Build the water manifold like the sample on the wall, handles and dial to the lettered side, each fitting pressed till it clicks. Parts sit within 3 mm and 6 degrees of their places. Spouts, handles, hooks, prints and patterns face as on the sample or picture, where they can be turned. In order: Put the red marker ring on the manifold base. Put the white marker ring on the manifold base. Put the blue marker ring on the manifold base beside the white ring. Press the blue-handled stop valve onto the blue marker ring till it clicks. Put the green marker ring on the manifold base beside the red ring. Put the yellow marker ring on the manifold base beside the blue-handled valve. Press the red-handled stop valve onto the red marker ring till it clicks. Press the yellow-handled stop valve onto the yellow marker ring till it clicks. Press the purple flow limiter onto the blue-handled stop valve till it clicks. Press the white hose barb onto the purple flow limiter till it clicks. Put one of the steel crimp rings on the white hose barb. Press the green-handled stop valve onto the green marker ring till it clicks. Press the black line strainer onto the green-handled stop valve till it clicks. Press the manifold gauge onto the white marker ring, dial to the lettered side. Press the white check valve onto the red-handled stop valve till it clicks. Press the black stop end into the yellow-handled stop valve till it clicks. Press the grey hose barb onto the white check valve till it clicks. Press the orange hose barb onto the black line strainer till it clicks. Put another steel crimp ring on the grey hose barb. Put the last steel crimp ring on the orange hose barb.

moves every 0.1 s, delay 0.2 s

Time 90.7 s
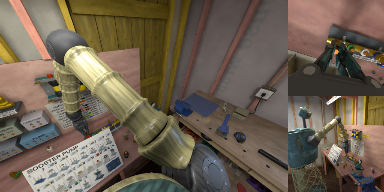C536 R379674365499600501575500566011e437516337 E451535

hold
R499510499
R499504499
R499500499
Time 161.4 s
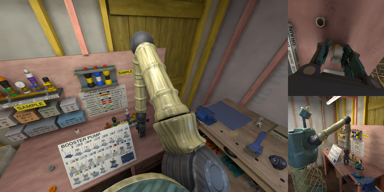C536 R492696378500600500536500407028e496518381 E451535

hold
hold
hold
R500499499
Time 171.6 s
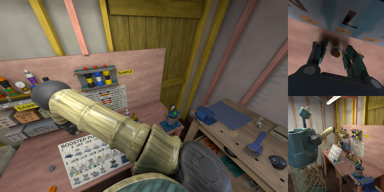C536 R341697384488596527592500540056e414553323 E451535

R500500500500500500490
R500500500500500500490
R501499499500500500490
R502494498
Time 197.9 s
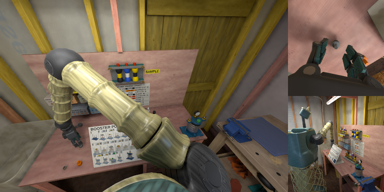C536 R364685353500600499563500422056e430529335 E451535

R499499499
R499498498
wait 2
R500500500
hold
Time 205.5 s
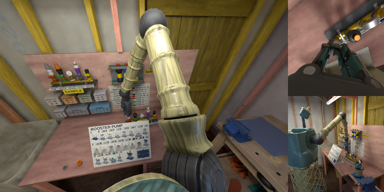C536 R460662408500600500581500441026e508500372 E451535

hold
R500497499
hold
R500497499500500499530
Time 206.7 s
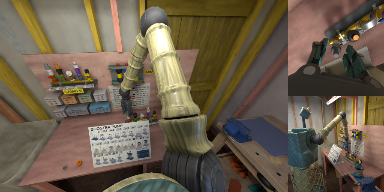C536 R460659407501600500581499441056e509499371 E451535

R477464476e498475476
R466468464500500500500e484476472
R460472458e478478472
R459475457e477481472
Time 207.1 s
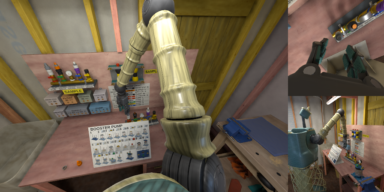C536 R453645400500600500581500441056e511490364 E451535

R459478457e476484473
R459481457e476487474
R458484456e474489475
R456487455e473492475
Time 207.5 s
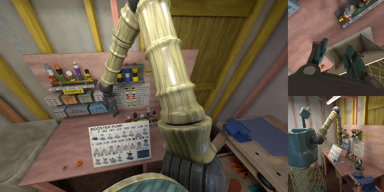C536 R435634381500600501581500441056e500481350 E451535

R456491454e471495475
R457495454e468498476
R456501455e465502477
R456507455e462506478
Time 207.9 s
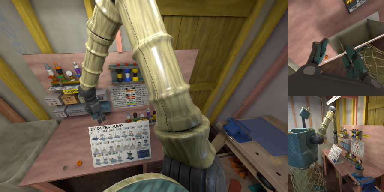C536 R416629361501600501581500441056e488477338 E451535

R457515456e459511480
R459523458e457516481
R463533462e454523483
R467541467e453528486
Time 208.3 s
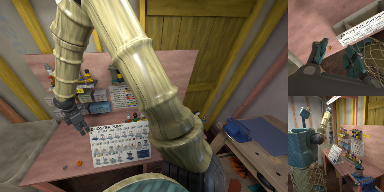C536 R398633341501600500581500441056e470479327 E451535

R473549472e453533489
R478555478e454538492
R484559483e457542495
R489561488e461544497
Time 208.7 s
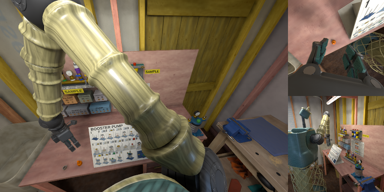C536 R384652327501600500581499441056e449491319 E451535

R493557494e467542499
R497549497e473537500
R499534499e482526501
R500520500e490516501
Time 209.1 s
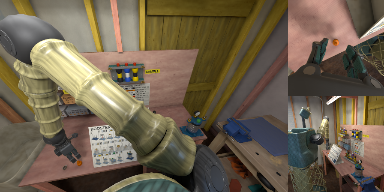C536 R380677322501600500581499441056e432509317 E451535

R500509501
hold
hold
hold
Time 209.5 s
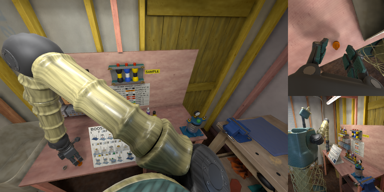C536 R379685322500600500581500441056e427518318 E451535

R500503497
R499508495
R499515496
R500521498
R501524499
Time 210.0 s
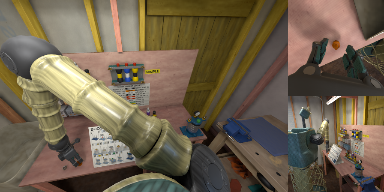C536 R379688321500600500581500441056e425519317 E451535

R500522500
R500517500
R500510500
R500504500
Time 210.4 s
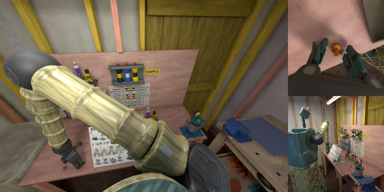C536 R379698320500600500581499441056e421527317 E451535

R500501500
hold
hold
R500499500500500500460
R500499500500500500460
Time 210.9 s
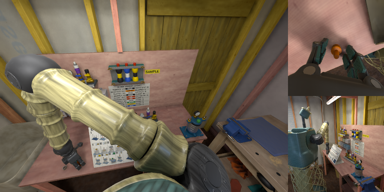C536 R379700320500600500581500441056e420529317 E451535

R500500500500500500460
R500500500500500500467
R500499500
R499495501
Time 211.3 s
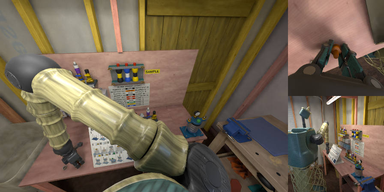C536 R379700320500600500581500441026e420529317 E451535

R497490506
R491486521e510494517
R487484536e515496529
R494479549e523492537
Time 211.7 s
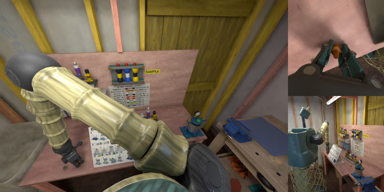C536 R379697322500600500581500441026e421528317 E451535

R505473555e529485538
R515468554e534480537
R521467552e536478534
R527468550e538478531
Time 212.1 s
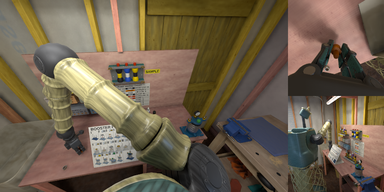C536 R377688341500600499581499441026e431523332 E451535

R530468548e541477529
R534469546
R536469545
R538470543e545480522
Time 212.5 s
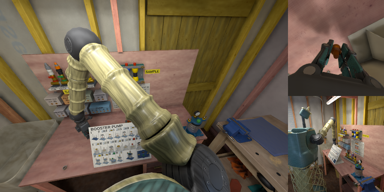C536 R388673364500600500581500441026e448513347 E451535

R539471543e547481522
R542472541e547482519
R544473539e547483516
R546474537e548485514
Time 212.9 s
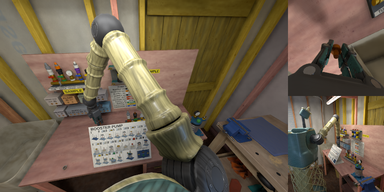C536 R404660384500600500581500441026e469504357 E451535

R548475537e549487512
R551478535e549489510
R553482532e549490509
R556486528
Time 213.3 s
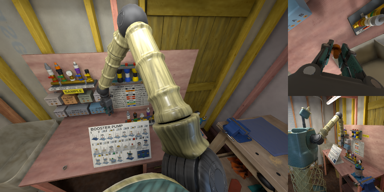C536 R422650399500600500581500441026e491498364 E451535

R559491523
R561501514e544496505
R560510506500500499500e539500505
R551520496
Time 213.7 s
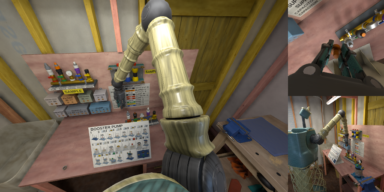C536 R450642414499600500581500441026e513494367 E451535

R538525488
R522521487500500499500
R511513490
R505506494
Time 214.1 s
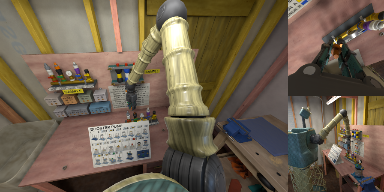C536 R473650414500600500581500441026e525494369 E451535

R502502498
hold
hold
hold
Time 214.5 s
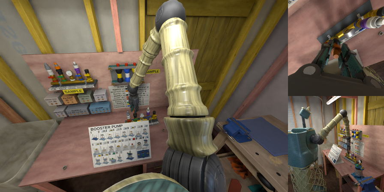C536 R476654411500600500581500441026e524495370 E451535

hold
R499499499
hold
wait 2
R499503501
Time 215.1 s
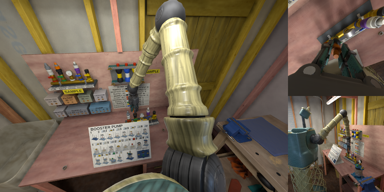C536 R476654411500600500581499441026e524495370 E451535

R500506502
R500507501
R500506500
R500506499
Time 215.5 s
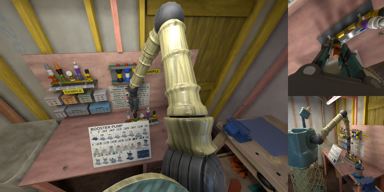C536 R476656412500600500581499441026e524496371 E451535

R500506499e499505504
R500507499e499505504
R500509499e496506504
R499510499e494506504
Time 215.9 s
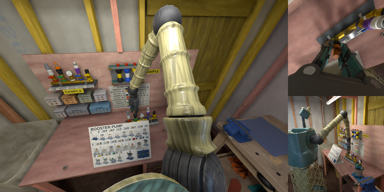C536 R476659412500600500581499441026e522498372 E451535

R499510499e494507505
R499512499e494508506
R500515499
R500517500
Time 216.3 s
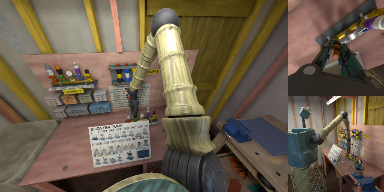C536 R476662412501600500581499441026e520500374 E451535

R501518500
hold
R501517500
hold
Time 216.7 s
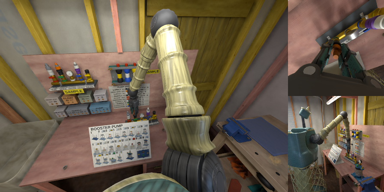C536 R475662413500600500581500441026e520500375 E451535

hold
R501510500
R501504500
R501500500
R501497500
hold
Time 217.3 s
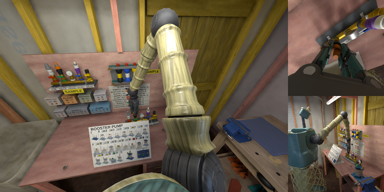C536 R476662412500600500581500441026e521500374 E451535

hold
R500497499501500499530
hold
hold
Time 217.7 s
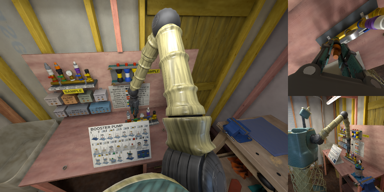C536 R476662412500600499581500441026e522500374 E451535

hold
R500499500
R500493500
R499485499
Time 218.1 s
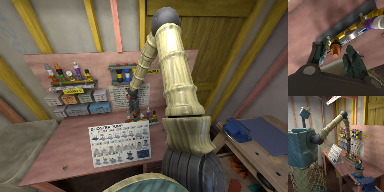C536 R476661412500600500581500441056e520499373 E451535

R496472496e515485489
R491462492e516479483
R478462482e500477478
R464468471
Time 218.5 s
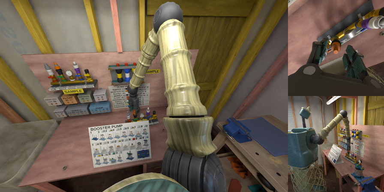C536 R475654411500600500581500441056e524495370 E451535

R455473465500499500500
R453477464499498500500
R454481463499498500500e474488481
R454484463500498500500e474490481
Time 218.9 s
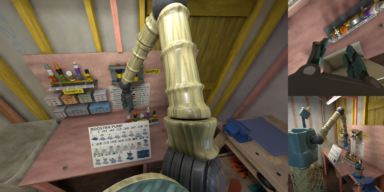C536 R462639400500600501581500442056e519484359 E451535

R453486462500498500500e471491481
R452488461499498500500
R451490461499498501500
R452493462499498501500e469498482
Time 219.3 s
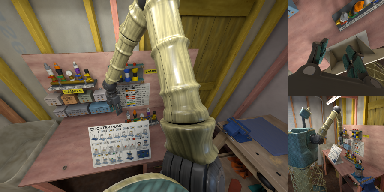C536 R441631383501600501583500444056e505479349 E451535

R452495462500498501500e468500483
R451497462500498501500e467502483
R451500461499498501500e465505483
R451503461499498500500e463507483
